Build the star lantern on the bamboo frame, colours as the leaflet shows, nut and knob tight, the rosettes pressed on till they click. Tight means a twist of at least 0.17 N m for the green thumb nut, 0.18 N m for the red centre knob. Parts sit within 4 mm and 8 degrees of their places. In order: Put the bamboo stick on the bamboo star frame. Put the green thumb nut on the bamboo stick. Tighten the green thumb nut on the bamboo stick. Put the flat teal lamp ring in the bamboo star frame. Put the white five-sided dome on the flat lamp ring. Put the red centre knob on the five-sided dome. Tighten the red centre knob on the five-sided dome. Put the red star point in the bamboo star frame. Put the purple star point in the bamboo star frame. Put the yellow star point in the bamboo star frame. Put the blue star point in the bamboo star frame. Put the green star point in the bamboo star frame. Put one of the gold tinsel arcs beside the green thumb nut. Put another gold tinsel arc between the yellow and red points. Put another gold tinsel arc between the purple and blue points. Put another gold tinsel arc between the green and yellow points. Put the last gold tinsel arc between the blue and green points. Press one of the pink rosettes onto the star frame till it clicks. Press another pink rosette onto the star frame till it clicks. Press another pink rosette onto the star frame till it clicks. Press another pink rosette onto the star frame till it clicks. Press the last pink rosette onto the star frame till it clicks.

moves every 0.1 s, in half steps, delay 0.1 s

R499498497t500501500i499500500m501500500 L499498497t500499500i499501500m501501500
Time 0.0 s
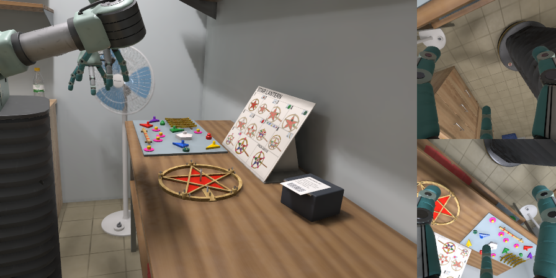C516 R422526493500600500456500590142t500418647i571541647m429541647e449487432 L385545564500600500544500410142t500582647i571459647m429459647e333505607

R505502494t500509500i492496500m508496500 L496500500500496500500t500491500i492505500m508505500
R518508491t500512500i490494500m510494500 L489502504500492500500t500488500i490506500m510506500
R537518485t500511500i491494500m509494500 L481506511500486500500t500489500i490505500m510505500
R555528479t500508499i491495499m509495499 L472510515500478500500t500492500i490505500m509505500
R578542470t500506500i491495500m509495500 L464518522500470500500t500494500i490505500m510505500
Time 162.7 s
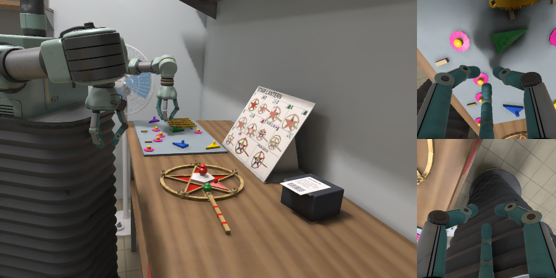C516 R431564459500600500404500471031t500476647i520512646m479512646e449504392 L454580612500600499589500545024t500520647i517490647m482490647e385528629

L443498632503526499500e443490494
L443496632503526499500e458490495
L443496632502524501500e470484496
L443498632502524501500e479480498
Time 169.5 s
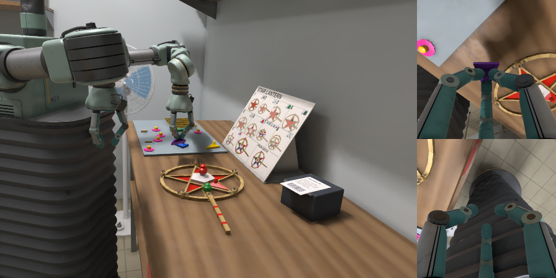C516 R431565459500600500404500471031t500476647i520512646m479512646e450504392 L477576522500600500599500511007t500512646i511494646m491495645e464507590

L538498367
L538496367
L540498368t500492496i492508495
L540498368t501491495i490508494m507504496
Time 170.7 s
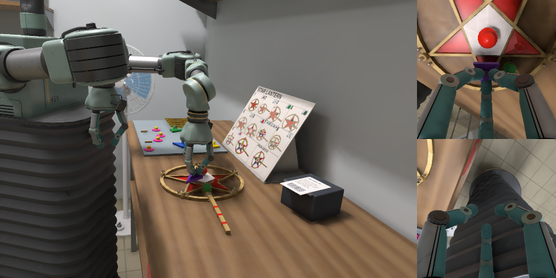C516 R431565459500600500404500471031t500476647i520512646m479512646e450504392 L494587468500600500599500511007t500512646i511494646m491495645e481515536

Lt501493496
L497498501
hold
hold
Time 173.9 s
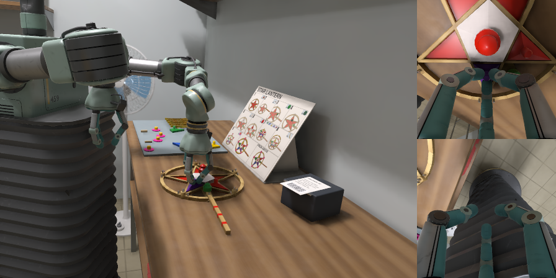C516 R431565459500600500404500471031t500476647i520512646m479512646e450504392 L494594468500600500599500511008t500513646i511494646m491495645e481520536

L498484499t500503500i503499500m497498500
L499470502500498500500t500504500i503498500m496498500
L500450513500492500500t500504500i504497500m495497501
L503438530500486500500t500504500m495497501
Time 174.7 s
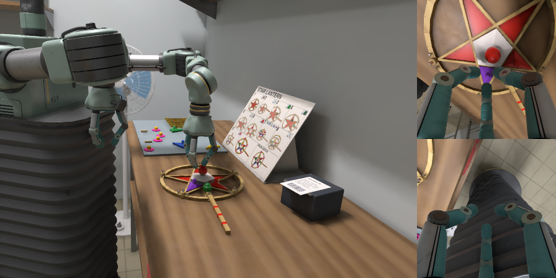C516 R431565459500600500404500471031t500476647i520512646m479512646e450504392 L496582478500600500596500527024t500520646i517490646m483490646e480513544

L514488606500454500500
L515494604500454500500
L516496602500454500500
L516498602500454500500
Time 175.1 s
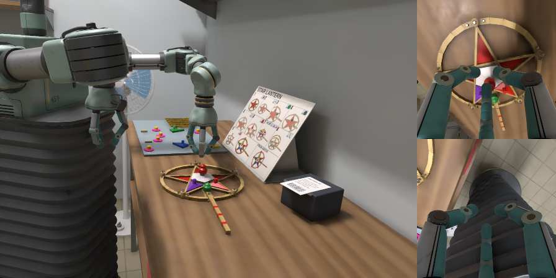C516 R431565459500600500404500471031t500476647i520512646m479512646e450504392 L499580496500600500585500552024t500520646i517490646m483490646e478512561

L515498604500454500500
L515498604500454500500
L513498603502454501500
L516498602502454501500
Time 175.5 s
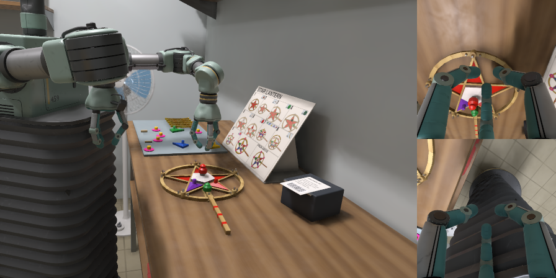C516 R431565459500600500404500471031t500476647i520512646m479512646e450504392 L502580513500600499568500573024t500520646i517490646m482490646e473513576

L516498602502454501500
L516496602500454500500
L514496601500454500500
L513496603500454500500
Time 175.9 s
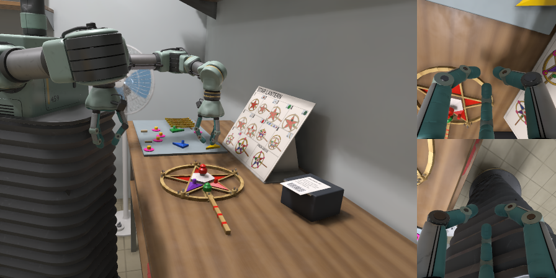C516 R431565459500600500404500471031t500476647i520512646m479512646e450504392 L505580531500600500546500589024t500520646i517490646m482490646e466514588

L513498603501454498500
L516498602501454498500
L514500601502454501500
L515502599502454501500
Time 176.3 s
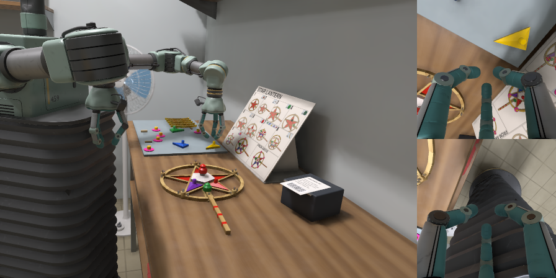C516 R431565459500600500404500471031t500476647i520512646m479512646e450504392 L508580548501600500520500598024t500520646i517490646m482490646e459515598

L513510589502460501500
L511518575501466498500
L507526553501476498500
L502528532
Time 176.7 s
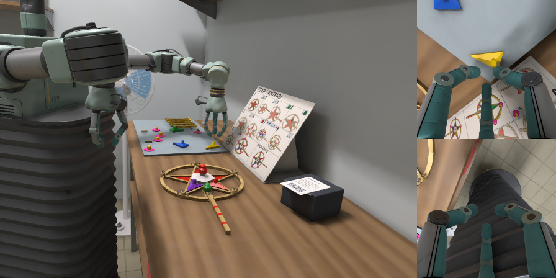C516 R431565459500600500404500471031t500476647i520512646m479512646e450504392 L511582564500600500497500600024t500520646i517490646m482490646e453516603

L500520513500494500500
hold
hold
hold
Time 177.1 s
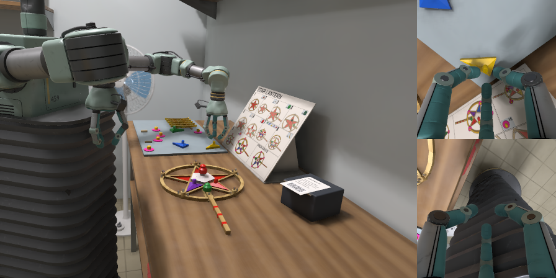C516 R431565459500600500404500471031t500476647i520512646m479512646e450504392 L511586567500600500493500600024t500520646i517490646m482490646e452519605

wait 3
L497496496
L496496496
hold
hold
L498496499
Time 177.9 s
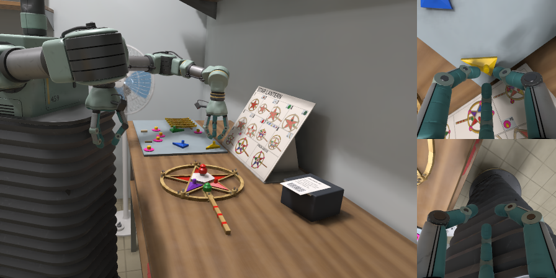C516 R431565459500600500404500471031t500476647i520512646m479512646e450504392 L511586566500600500493500600024t500520646i517490646m483490646e452519605

hold
L498498499i501499500
L496510498t500497499i496502499m504502498
L495522497t500499500i499500500m501501500
L495530497t500497499i496502499m504502499
L496528498t500494497i492505496m508505496
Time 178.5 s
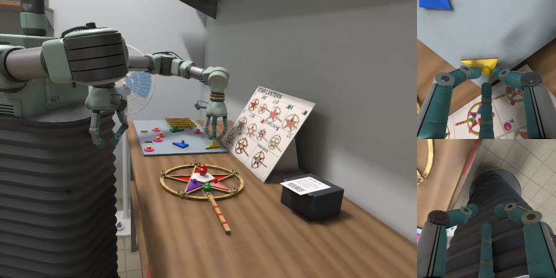C516 R431565459500600500404500471031t500476647i520512646m479512646e450504392 L511588566500600500493500600020t500519646i515491646m484491645e452519605

L496518500t500499500i499501500m501500500
Lt500502502i503498502m497498502
hold
Lt500502501
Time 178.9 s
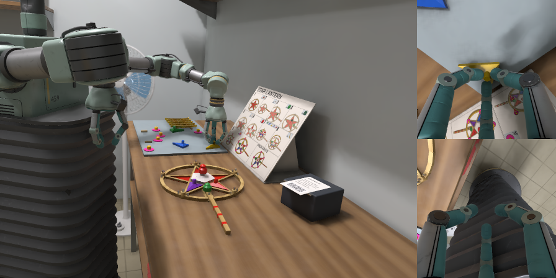C516 R431565459500600500404500471031t500476647i520512646m479512646e450504392 L510592566500600500493500600015t500517646i513493645m487492645e452521605

hold
Lt500496500i497502500m503502500
Lt500495500i496503500m504502500
Lt500495500m504502500
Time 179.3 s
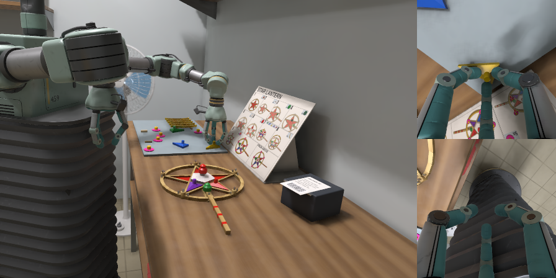C516 R431565459500600500404500471031t500476647i520512646m479512646e450504392 L510592566500600500493500600017t500516647i514492647m486492647e452521605

Lt500499499i499501499m501501499
Lt500495498i494503497m506503497
Lt500491496i489506494m511506494
Lt500489495i487507493m513508493
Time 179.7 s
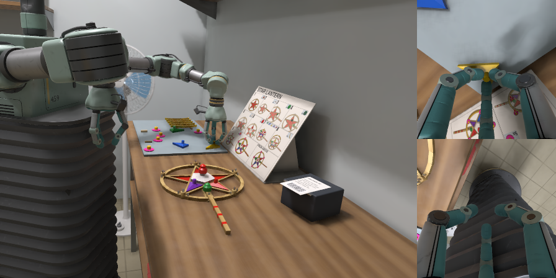C516 R431565459500600500404500471031t500476647i520512646m479512646e450504392 L510592566500600500493500600009t500512646i511494645m489494645e452521605

L499496497
L499492497
L499482497
L497468496500502500500
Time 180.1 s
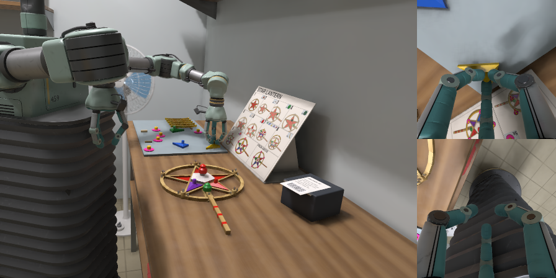C516 R431565459500600500404500471031t500476647i520512646m479512646e450504392 L511592566500600500493500600007t500511646i510494645m490494645e452521605

L496454489500510500500
L497444483500522500500
L498444472500534500500e514468485
L499450466500542500500
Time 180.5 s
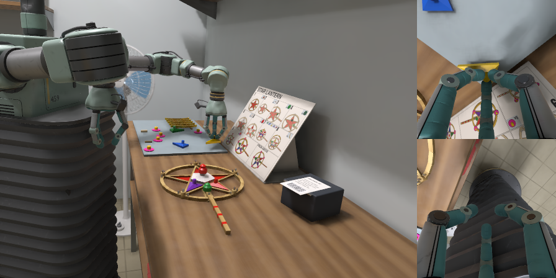C516 R431565459500600500404500471031t500476647i520512646m479512646e450504392 L510585565500600500500500600007t500511646i510494645m490494645e452519605

L499462462500546500500
L497472461500548500500
L499478462500548500500
L499482462500548500500
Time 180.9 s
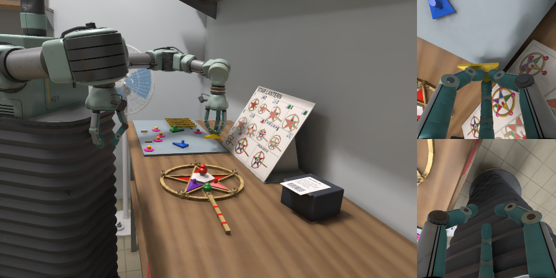C516 R431565459500600500404500471031t500476647i520512646m479512646e450504392 L511579558500600500527500596007t500511646i510494645m490494645e454514602

L499484462501548498500
L497488461501548498500
L497490461501548498500
L497492461500548500500
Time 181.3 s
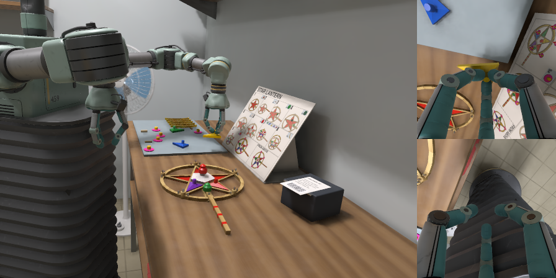C516 R431565459500600500404500471031t500476647i520512646m479512646e450504392 L511577552500600500553500585007t500511646i510494645m490494645e457512599

L499492462500548500500
L499494462500548500500
L499496462500548500500
L499496462500548500500
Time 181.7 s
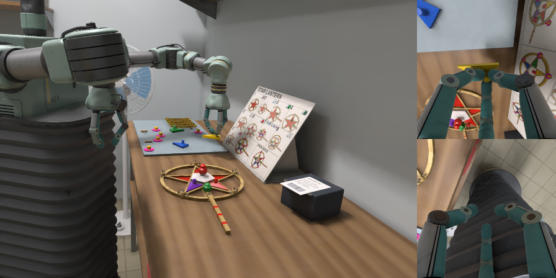C516 R431565459500600500404500471031t500476647i520512646m479512646e450504392 L511576546500600500574500567007t500511646i510494645m490494645e460511596

L499496462500548500500
L499496462500548500500
L499496462500548500500
L499496462500548500500
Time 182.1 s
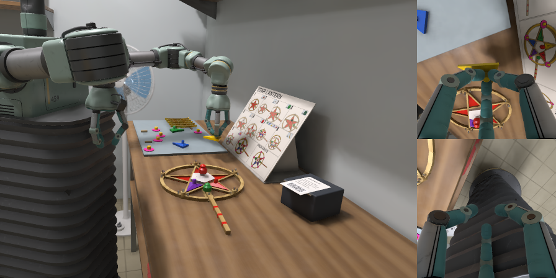C516 R431565459500600500404500471031t500476647i520512646m479512646e450504392 L511576539500600500590500543007t500511646i510494645m490494645e463510592

L499496462500548500500
L497498461500548500500
L497498461501548498500
L497498461501548498500
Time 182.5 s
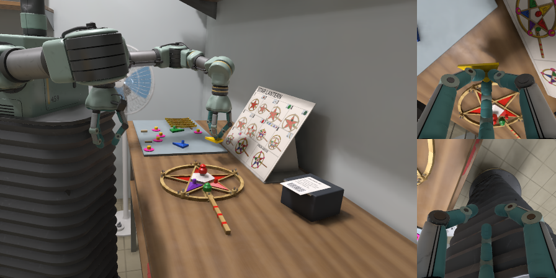C516 R431565459500600500404500471031t500476647i520512646m479512646e450504392 L511576533500600500599500516007t500511646i510494645m490494645e466509587

L497496461500548500500
L499496462500548500500
L499496462500548500500
L499496462500548500500
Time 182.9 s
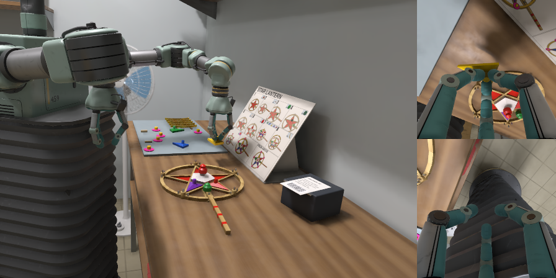C516 R431565459500600500404500471031t500476647i520512646m479512646e450504392 L512576527500600500599500488007t500511646i510494645m490494645e468508583

L499496462500548500500
L499496462500548500500
L499498462498548499500
L497498461498548499500
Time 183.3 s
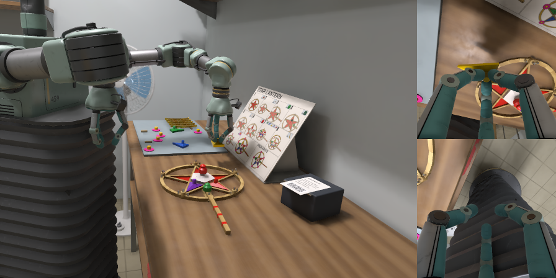C516 R431565459500600500404500471031t500476647i520512646m479512646e450504392 L512576520500600500592500460007t500511646i510494645m490494645e471507578

L496496462500548500500
L496496462501548498500i490507494m512506493
L499496462501548498500
L499498462500548500500
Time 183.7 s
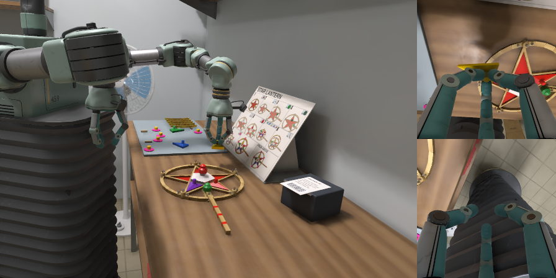C516 R431565459500600500404500471031t500476647i520512646m479512646e450504392 L512576514500600500577500436007t500511646i510495645m490494645e473506573

L499498462500548500500
L499496462500548500500
L499496462500548500500
L499496462500548500500
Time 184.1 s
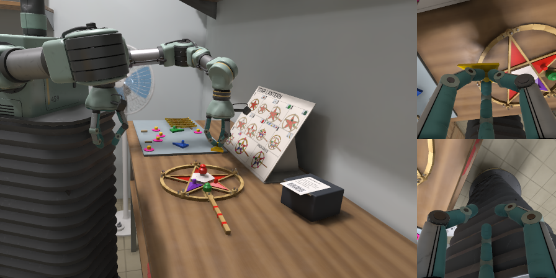C516 R431565459500600500404500471031t500476647i520512646m479512646e450504392 L512576508500600500556500417007t500511646i510495645m490494645e475505567

L498498463500548500500
L498500463500548500500
L498502463500548500500
L499504462498548499500
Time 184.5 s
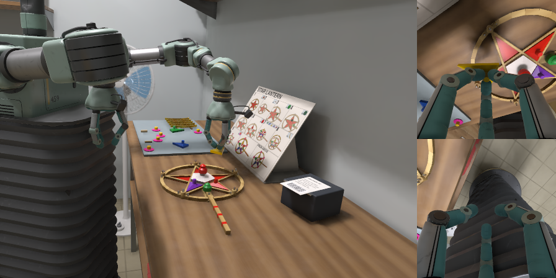C516 R431565459500600500404500471031t500476647i520512646m479512646e450504392 L512576501500600500530500405007t500511646i510495645m490494645e477504562

L497508461498548499500
L496512462500548500500
L498518463501548498500
L500524464501548498500
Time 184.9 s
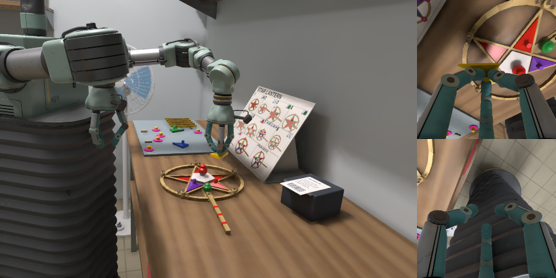C516 R431565459500600500404500471031t500476647i520512646m479512646e450504392 L512578495500600500502500400007t500511646i510495645m490494645e478505556

L498534468501542498500
L498542472500534500500
L498546481500524500500
L499542488498514499500
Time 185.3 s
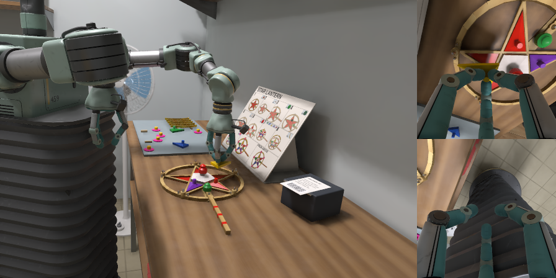C516 R431565459500600500404500471031t500476647i520512646m479512646e450504392 L512584489500600500478500402007t500511646i510495645m490494645e479507550

L499528497i489506494m511507493
hold
hold
L496496500500500500500
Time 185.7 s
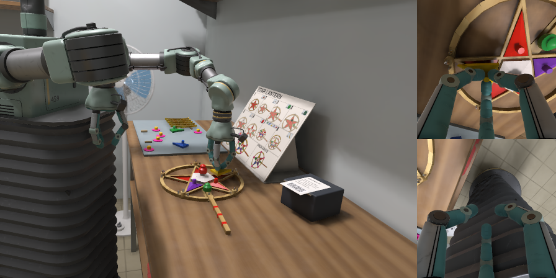C516 R431565459500600500404500471031t500476647i520512646m479512646e450504392 L513589489500600500474500403007t500511646i510494645m490494645e480511549

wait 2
L498502499
L498506499500498500500
L498508499
L496508500
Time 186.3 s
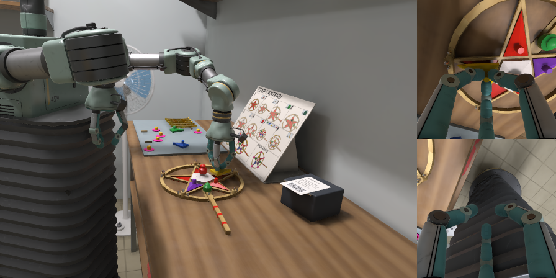C516 R431565459500600500404500471031t500476647i520512646m479512646e450504392 L513590489500600500474500403007t500511646i510494645m490494645e480512549

L496508500500498500500
L496510500
L498510499
L498510499
